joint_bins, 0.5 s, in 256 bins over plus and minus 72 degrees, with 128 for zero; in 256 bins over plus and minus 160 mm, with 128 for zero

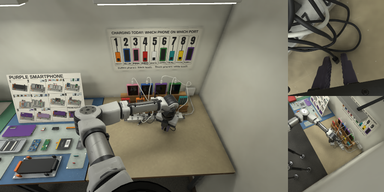R joints -35 79 105 104 -74 -78 -41, 696 -150 26, 2 -1 -100, -51 -86 0, 20. Torso joints 689. Base. Head -3 44. Camera 252 -4 725, 72 -3 -69, -5 -100 0

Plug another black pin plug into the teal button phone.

128 128 128 128 128 128 128 0 128 128 128 128 128 128
